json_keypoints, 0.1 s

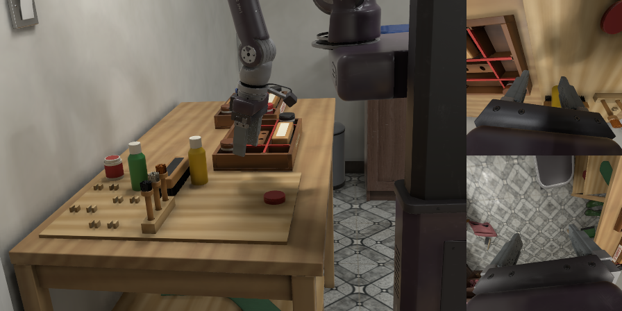R 311 -159 354, 0 0 -100, 0 100 0, 94. L 182 408 90, 11 19 -98, -93 36 -3, 60. Base. Camera -994 297 480, 94 11 -33, 9 -99 -8
{"right": {"points": [311.6, -158.4, 473.9, 311.3, -215.5, 354.0, 311.3, -101.5, 353.8]}, "left": {"points": [169.4, 385.6, 207.4, 145.1, 422.5, 88.8, 219.6, 393.5, 91.5]}, "base": [0.0, 0.0, 0.000]}

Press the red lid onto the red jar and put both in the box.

{"right": {"points": [311.4, -158.6, 473.9, 311.2, -215.6, 353.9, 311.2, -101.6, 353.9]}, "left": {"points": [127.5, 362.4, 199.2, 97.2, 392.7, 80.2, 175.3, 375.8, 82.8]}}
